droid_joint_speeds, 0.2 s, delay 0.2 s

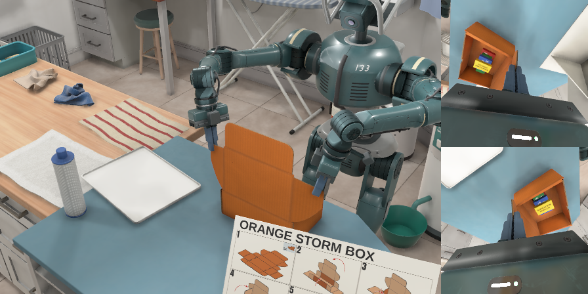R joints 97 30 -78 65 -85 91 -32, 601 -164 214, 14 24 -96, -93 37 -4, 2. L joints 111 33 -105 65 -65 80 -38, 599 195 217, 14 -23 -96, 93 37 5, 2. Torso joints 479. Base. Camera 1574 720 1086, -63 -55 -55, -64 77 -4

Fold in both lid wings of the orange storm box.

[0.03, 0.10, -0.05, 0.43, -0.15, -0.09, 1.02, 1.00, 0.14, 0.08, -0.11, 0.40, -0.14, -0.17, 1.01, 1.00, 0.000, 0.000, 0.000, 0.00]
